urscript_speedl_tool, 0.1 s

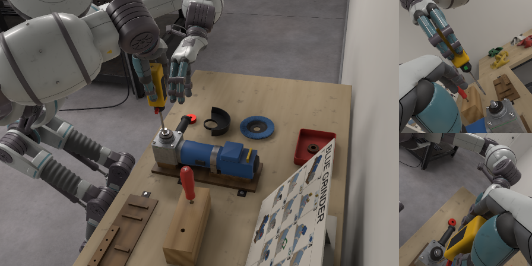R -157 512 786, 0 100 0, 17 0 99, 35, tips 22 29 153, 34 85 154, 9 85 154. L -105 612 895, -10 88 -47, 17 48 86, 108, tips 21 7 153, 34 -119 155, 9 -124 155. Base. Camera 817, -6 65 76, 100 9 0

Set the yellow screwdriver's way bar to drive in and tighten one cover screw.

speedl(in_tool([-0.066, 0.163, -0.026, 0.03, -0.01, 0.00]), a=5) # right
rq_move(211) # right
set_thumb([0.000, 0.000, 0.000]) # right
set_index([0.000, 0.000, 0.000]) # right
set_middle([0.000, 0.000, 0.000]) # right
speedl(in_tool([-0.170, 0.118, -0.092, -0.71, 0.06, 0.18]), a=5) # left
rq_move(56) # left
set_thumb([0.001, -0.031, -0.001]) # left
set_index([-0.001, 0.014, 0.001]) # left
set_middle([0.000, 0.038, 0.000]) # left
set_base([0.000, 0.000, 0.00])
